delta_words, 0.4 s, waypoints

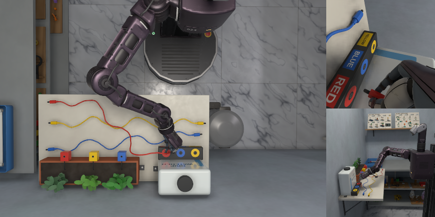R 53 1114 -203, -30 57 -76, 92 -5 -39, 4, tips 14 27 104, 13 49 106, 5 38 52, -8 36 47, -18 35 43. Base. Camera 1207, 2 100 -2, 100 -2 0

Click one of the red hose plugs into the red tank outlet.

R left 9 down 14 near 13 tipnear 3 ccw 3 tipleft 4 close 4t499509498i502490496m500500500r500500500l500500501 B500500500
